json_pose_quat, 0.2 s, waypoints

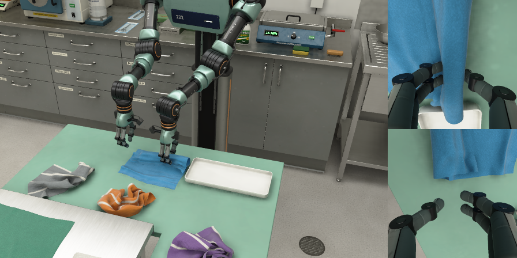R 599 -96 914, 0 -1 -100, 100 -2 0, 24, tips 0 -21 145, 12 20 146, -12 20 146. L 594 96 885, 0 0 -100, -100 3 0, 24, tips 0 23 146, 12 -19 147, -12 -18 147. Base. Camera 1762 703 1884, -77 -33 -55, -40 92 1
{"right": {"position": [0.599, -0.096, 0.914], "rotation": [0.003, 0.714, 0.700, 0.000], "gripper": 0.024, "thumb": [0.000, -0.021, 0.145], "index": [0.012, 0.020, 0.146], "middle": [-0.012, 0.020, 0.146]}, "left": {"position": [0.594, 0.096, 0.885], "rotation": [0.001, -0.697, 0.717, 0.000], "gripper": 0.024, "thumb": [0.000, 0.023, 0.146], "index": [0.012, -0.019, 0.147], "middle": [-0.012, -0.018, 0.147]}, "base": [0.000, 0.000, 0.000]}

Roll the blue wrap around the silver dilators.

{"right": {"rotation": [0.003, 0.714, 0.700, -0.001], "gripper": 0.025, "thumb": [0.000, -0.022, 0.145], "index": [0.012, 0.021, 0.146], "middle": [-0.012, 0.020, 0.147]}, "left": {"position": [0.594, 0.096, 0.893], "rotation": [0.000, -0.697, 0.717, 0.000], "gripper": 0.009, "thumb": [0.000, -0.004, 0.134], "index": [0.012, 0.001, 0.139], "middle": [-0.012, 0.003, 0.139]}}
